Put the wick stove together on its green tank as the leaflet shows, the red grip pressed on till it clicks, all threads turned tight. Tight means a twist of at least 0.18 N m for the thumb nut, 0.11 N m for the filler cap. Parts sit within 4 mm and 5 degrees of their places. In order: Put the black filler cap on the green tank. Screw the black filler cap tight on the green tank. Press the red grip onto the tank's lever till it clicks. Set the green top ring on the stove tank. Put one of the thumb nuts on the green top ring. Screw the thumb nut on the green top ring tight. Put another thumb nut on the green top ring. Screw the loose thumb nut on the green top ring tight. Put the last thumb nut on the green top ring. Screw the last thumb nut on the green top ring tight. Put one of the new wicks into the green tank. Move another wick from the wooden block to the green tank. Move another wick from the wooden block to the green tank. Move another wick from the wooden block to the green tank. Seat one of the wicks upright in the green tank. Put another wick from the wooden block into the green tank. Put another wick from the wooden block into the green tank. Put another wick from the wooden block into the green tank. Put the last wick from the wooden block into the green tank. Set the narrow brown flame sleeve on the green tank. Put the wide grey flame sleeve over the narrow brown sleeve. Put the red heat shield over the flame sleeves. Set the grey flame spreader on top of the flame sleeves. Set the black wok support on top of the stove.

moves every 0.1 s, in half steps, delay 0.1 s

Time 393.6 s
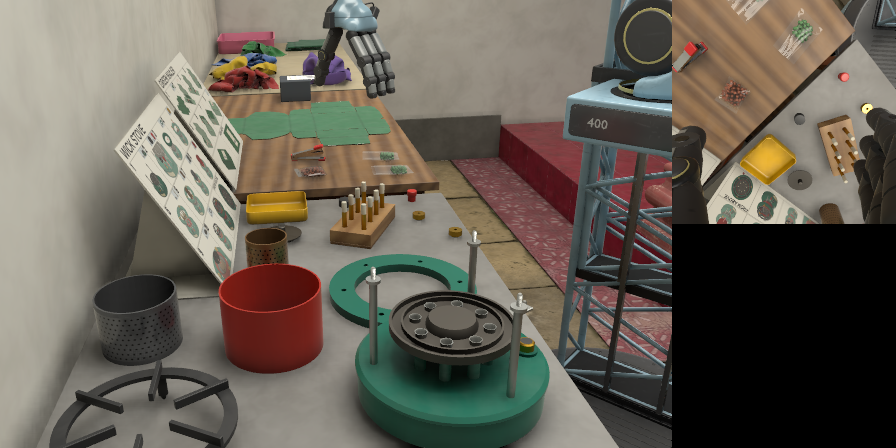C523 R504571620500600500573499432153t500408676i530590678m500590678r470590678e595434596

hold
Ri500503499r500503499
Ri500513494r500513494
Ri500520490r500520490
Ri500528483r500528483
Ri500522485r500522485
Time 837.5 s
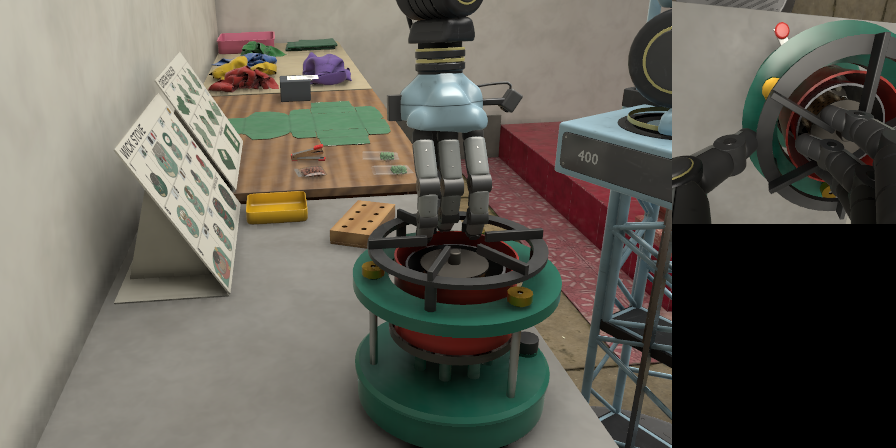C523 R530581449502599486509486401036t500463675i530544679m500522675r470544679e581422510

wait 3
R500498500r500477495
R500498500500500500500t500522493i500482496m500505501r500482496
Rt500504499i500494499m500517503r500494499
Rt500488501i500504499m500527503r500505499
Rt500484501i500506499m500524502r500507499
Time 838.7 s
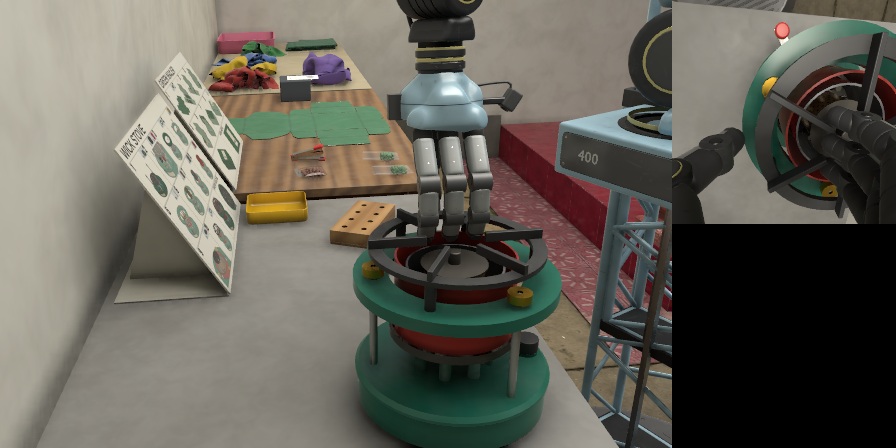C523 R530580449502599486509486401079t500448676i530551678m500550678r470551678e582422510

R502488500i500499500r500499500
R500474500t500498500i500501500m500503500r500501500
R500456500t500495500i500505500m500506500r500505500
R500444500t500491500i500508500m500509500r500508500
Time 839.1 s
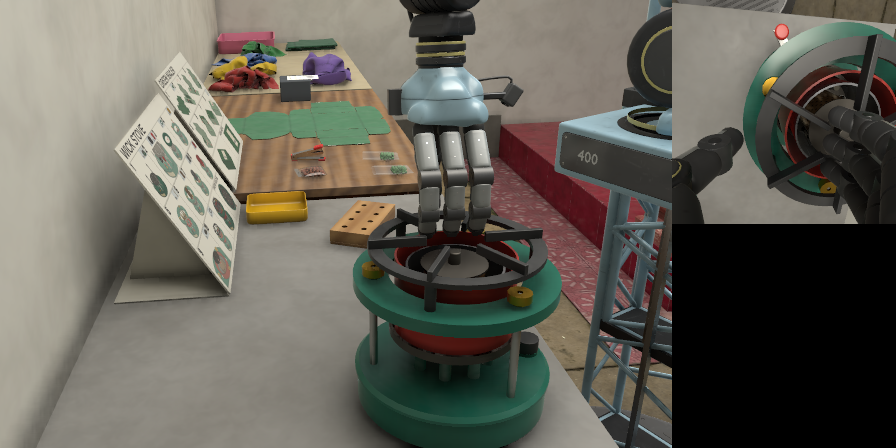C523 R530578449502599486509486401082t500446676i530552678m500551678r470552678e584421509

R500444500t500489500i500511500m500511500r500510500
R500452500502500500500t500488500i500511500m500511500r500511500e566480453
R500456500t500488500i500511500m500511500r500511500e565482439
R500456498502500498500m500508500r500508500e565484433
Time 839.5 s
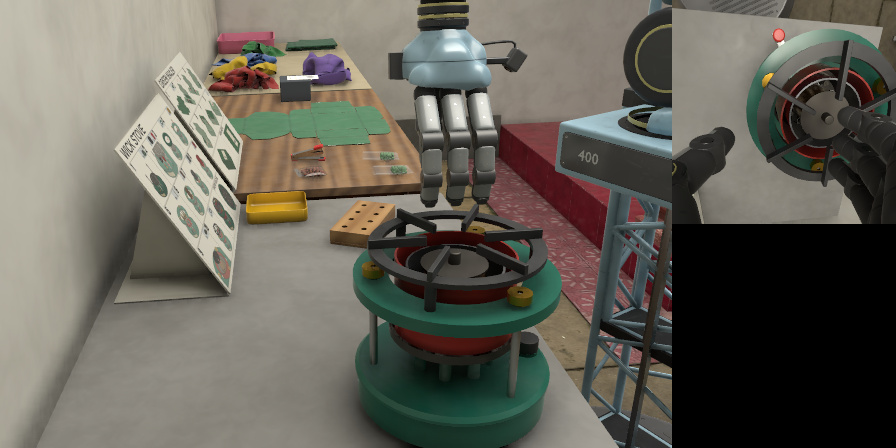C523 R530567449501599487509487401104t500436676i530563678m500563678r470563678e598417504

R502456500502502498500e564488421
R500462502504502498500e566494403
R500464498506500500500e562500397
R500466498506500500500e553504414
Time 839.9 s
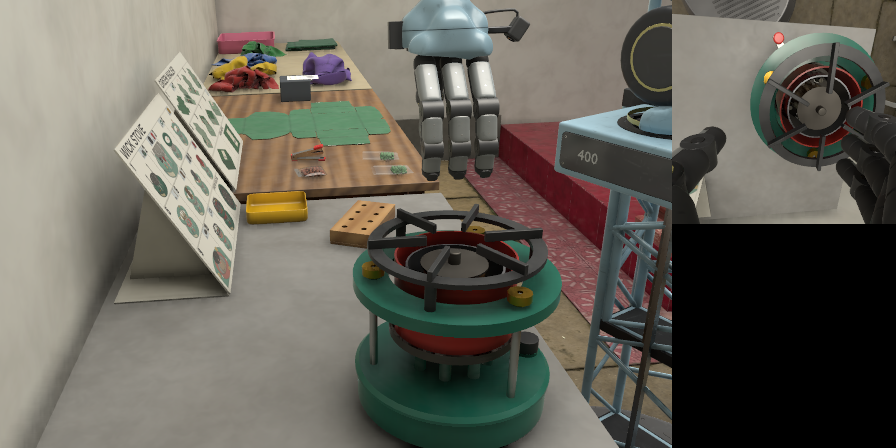C523 R530558449502599488508488401119t500428676i530570678m500570678r470570678e612414486

R502466498506500500500e545506435
R502466500e538508451
R500464500508500501500e535508461
R500462500512500501500e530506474
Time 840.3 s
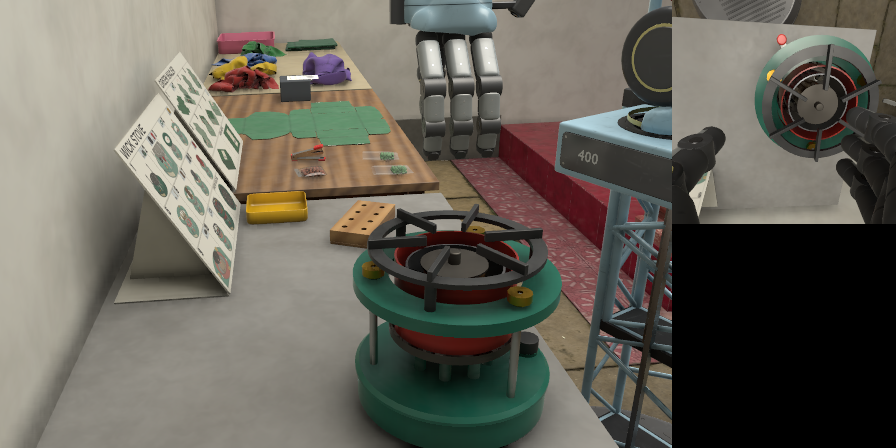C523 R530551449501600492508492401120t500427676i530570678m500570678r470570678e623415471

R500470498512500499500e519504487
R500484498e506500496
hold
hold
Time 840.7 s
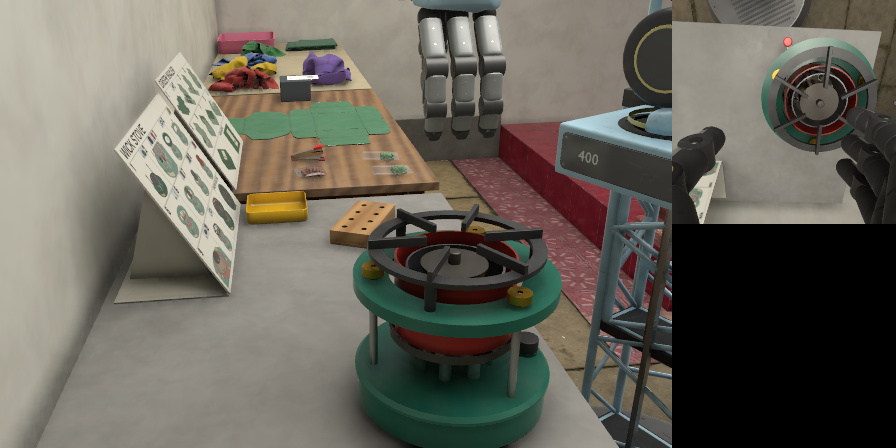C523 R530545449501600499508499400120t500427676i530570678m500570678r470570678e627416467

hold
hold
hold
hold
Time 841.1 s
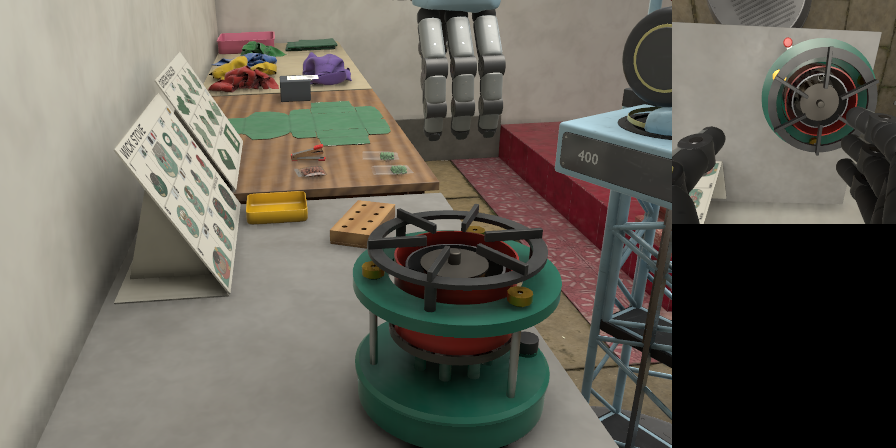C523 R530545449501600499508499400120t500427676i530570678m500570678r470570678e627416467

hold
hold
hold
hold
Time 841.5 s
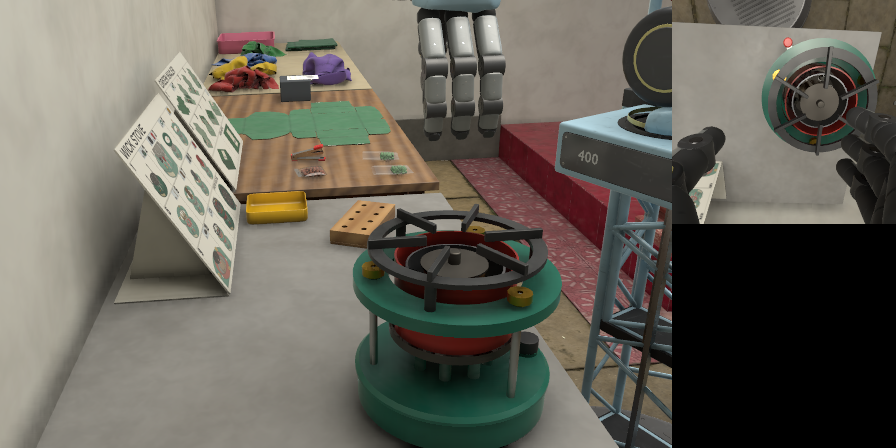C523 R530545449501600499508499400120t500427676i530570678m500570678r470570678e627416467

hold
hold
hold
hold
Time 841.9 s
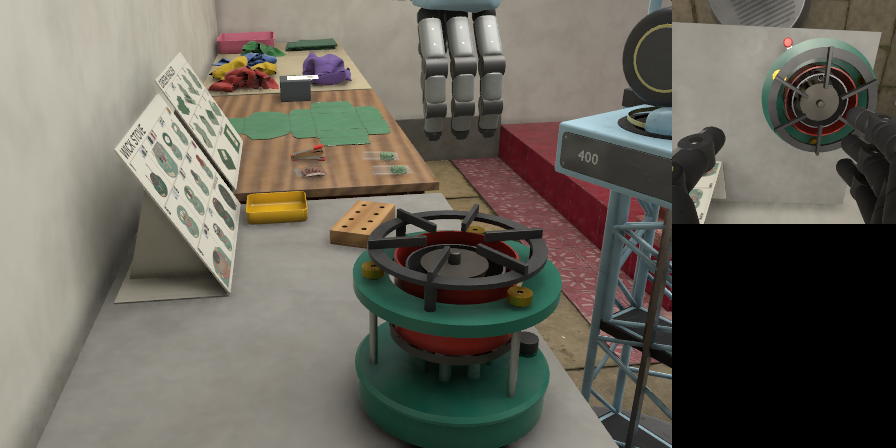C523 R530545449501600499508499400120t500427676i530570678m500570678r470570678e627416467

done
